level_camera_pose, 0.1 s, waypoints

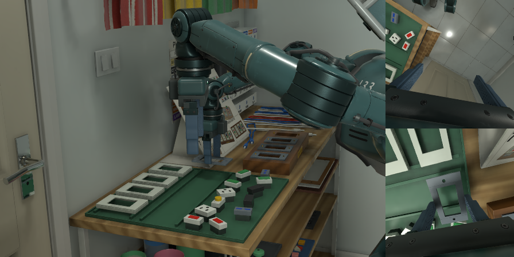R 46 501 1553, 0 100 0, 40 0 91, 63. L -3 274 963, 0 100 0, -9 0 -100, 110. Base. Camera 1396, -1 26 97, 100 3 0
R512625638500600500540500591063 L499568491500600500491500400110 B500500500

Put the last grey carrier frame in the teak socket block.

R528622659500600499540501592053 L499569491
